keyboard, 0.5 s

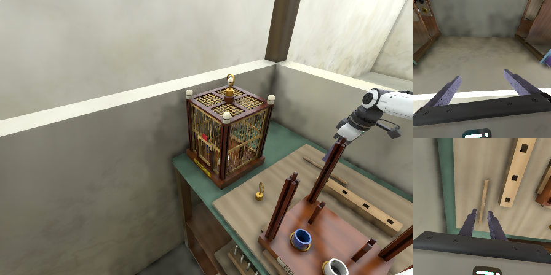R 469 502 543, -10 98 15, -82 1 -57, 34. L -461 158 -2, -36 87 35, -70 0 -71, 128. Base. Head -25 37. Camera 588, 0 60 80, 100 0 0

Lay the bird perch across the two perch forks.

R> f45 s1 k1
